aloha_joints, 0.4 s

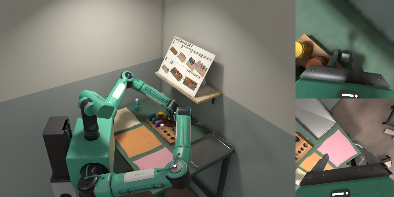R joints 106 9 -85 88 -74 98 -99, 534 68 266, 0 0 -100, 0 -100 0, 110. L joints -53 113 29 99 71 -63 98, 576 589 38, 21 39 -90, 88 -47 0, 43. Torso joints 545. Base. Camera 299 -1094 1321, 3 84 -54, 100 -5 -1
[-0.922, 1.979, 0.514, 1.730, 1.242, -1.103, 1.710, 0.39, 1.855, 0.154, -1.477, 1.530, -1.295, 1.714, -1.732, 1.00, 0.545, 0.000, 0.000, 0.000]

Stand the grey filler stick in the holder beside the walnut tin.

[-0.921, 1.982, 0.517, 1.725, 1.250, -1.105, 1.703, 0.31, 1.855, 0.154, -1.477, 1.530, -1.295, 1.714, -1.732, 1.00, 0.545, 0.000, 0.000, 0.000]
